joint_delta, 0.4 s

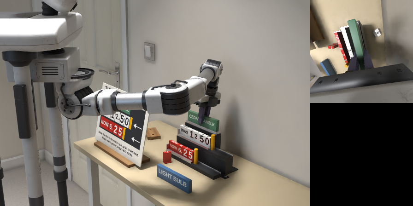R joints 23 97 -86 94 -74 93 -57, 702 231 152, -14 6 -99, 78 62 -7, 15. Torso joints 674. Base. Camera 560 -1395 753, -3 95 -31, 100 3 0

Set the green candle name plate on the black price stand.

R528483506532482461497485 B500500500
